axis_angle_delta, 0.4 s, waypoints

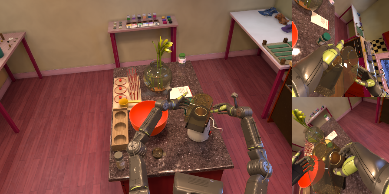R 727 -64 1232, 8 87 -48, 90 -26 -34, 51, tips 15 14 125, 21 80 126, 4 80 125, -12 80 122, -27 82 109. L 730 72 1258, 14 -97 -21, -86 -22 45, 0, tips 65 -96 79, 23 -80 105, 5 -85 111, -13 -78 106, -31 -68 92. Base. Camera -341 28 2267, 71 23 -66, 24 -97 -7

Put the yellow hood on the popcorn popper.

right position: -0.3 1.0 -1.2; rotation: 0.32 -0.17 0.93 1.3; gripper: 3.5; thumb: 0.2 0.2 -0.1; index: 0.2 -0.8 -0.1; middle: 0.0 0.0 0.0; ring: 0.0 0.0 0.0; little: 0.0 0.1 0.0
left position: -0.2 -1.1 -1.3; rotation: -0.49 0.01 -0.87 1.5; thumb: 0.0 0.0 0.0; middle: 0.0 0.1 0.4; ring: 0.0 0.0 0.0; little: 0.0 0.0 0.0
base: 0.0 0.0 0.0
